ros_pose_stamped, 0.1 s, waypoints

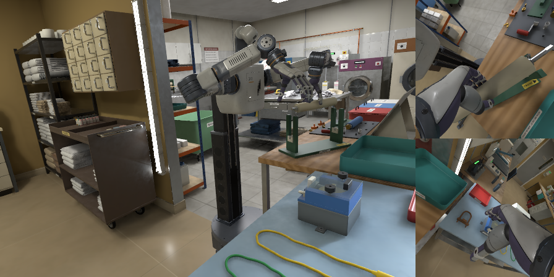R 518 -340 324, 0 0 -100, 100 0 0, 96, tips 15 -12 123, 21 106 124, 4 106 125, -13 107 122, -28 104 102. L 452 64 243, 35 -13 -93, 83 -42 37, 38, tips 17 -21 124, 21 -74 125, 4 -74 125, -13 -73 122, -28 -88 110. Base. Camera 925 -1238 444, -67 69 -26, 73 68 -8
right_pose: {position: {x: 0.5182, y: -0.3396, z: 0.3239}, orientation: {x: -0.707, y: -0.707, z: 0.000, w: 0.000}}
right_gripper: {position: 0.0960}
right_thumb: {thumb_x: 0.0150, thumb_y: -0.0120, thumb_z: 0.1231}
right_index: {index_x: 0.0211, index_y: 0.1056, index_z: 0.1242}
right_middle: {middle_x: 0.0040, middle_y: 0.1063, middle_z: 0.1253}
right_ring: {ring_x: -0.0125, ring_y: 0.1067, ring_z: 0.1216}
right_little: {little_x: -0.0281, little_y: 0.1044, little_z: 0.1022}
left_pose: {position: {x: 0.4519, y: 0.0637, z: 0.2430}, orientation: {x: 0.835, y: 0.517, z: 0.117, w: 0.148}}
left_gripper: {position: 0.0380}
left_thumb: {thumb_x: 0.0169, thumb_y: -0.0208, thumb_z: 0.1242}
left_index: {index_x: 0.0209, index_y: -0.0739, index_z: 0.1252}
left_middle: {middle_x: 0.0036, middle_y: -0.0737, middle_z: 0.1253}
left_ring: {ring_x: -0.0129, ring_y: -0.0732, ring_z: 0.1220}
left_little: {little_x: -0.0279, little_y: -0.0878, little_z: 0.1097}
base: {forward: 0.0000, left: 0.0000, turn_left: 0.000}

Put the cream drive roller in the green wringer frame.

right_pose: {position: {x: 0.5172, y: -0.3394, z: 0.3243}, orientation: {x: -0.707, y: -0.707, z: 0.000, w: 0.000}}
right_thumb: {thumb_x: 0.0149, thumb_y: -0.0120, thumb_z: 0.1231}
left_pose: {position: {x: 0.4511, y: 0.0639, z: 0.2040}, orientation: {x: 0.840, y: 0.508, z: 0.115, w: 0.150}}
left_gripper: {position: 0.0239}
left_thumb: {thumb_x: 0.0182, thumb_y: -0.0608, thumb_z: 0.1082}
left_index: {index_x: 0.0200, index_y: -0.0505, index_z: 0.1190}
left_middle: {middle_x: 0.0046, middle_y: -0.0609, middle_z: 0.1212}
left_ring: {ring_x: -0.0126, ring_y: -0.0663, ring_z: 0.1203}
left_little: {little_x: -0.0278, little_y: -0.0880, little_z: 0.1098}
base: {forward: 0.0000, left: 0.0004, turn_left: 0.000}
